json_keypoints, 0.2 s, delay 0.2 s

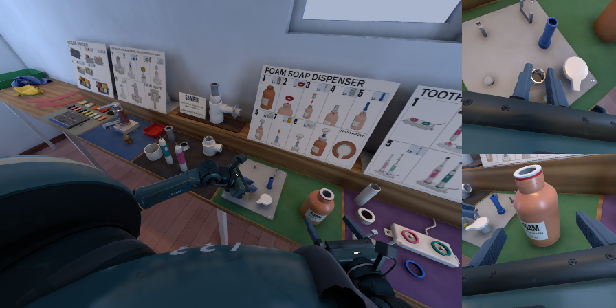R 408 -137 78, 85 46 -27, 48 -88 1, 110. L 445 117 48, 53 -51 -68, -69 -72 0, 22. Base. Camera 103 37 548, 64 32 -69, 45 -89 0
{"right": {"points": [306.0, -192.4, 110.8, 376.5, -80.4, 77.7, 438.8, -194.5, 79.2]}, "left": {"points": [381.5, 179.0, 128.8, 430.5, 102.3, 47.7, 459.6, 132.6, 47.6]}, "base": [0.0, 0.0, 0.000]}

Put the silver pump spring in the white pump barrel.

{"right": {"points": [306.0, -192.5, 110.9, 376.5, -80.4, 77.8, 438.7, -194.5, 79.3]}, "left": {"points": [386.0, 152.1, 186.2, 439.1, 80.7, 105.1, 453.7, 94.4, 105.1]}}
